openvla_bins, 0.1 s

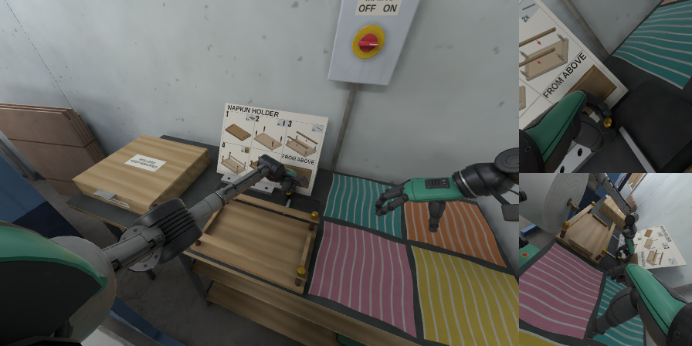R 366 116 522, 2 76 65, -89 -29 36, 96, tips 15 -12 123, 21 106 124, 4 106 125, -13 107 122, -28 104 102. L 109 76 799, 3 76 65, -56 55 -62, 27, tips 15 -26 125, 24 -68 125, 6 -67 125, -10 -40 66, -21 -39 60. Base. Head 22 38. Camera 601, -2 -76 -65

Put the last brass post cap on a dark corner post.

128 128 128 128 128 128 255 128 128 128 128 128 128 128 128 128 128 128 128 128 128 128 128 129 128 128 128 128 70 128 128 128 128 128 128 128 128 128 128 128 128 128 128 128 128 128 128 128 128
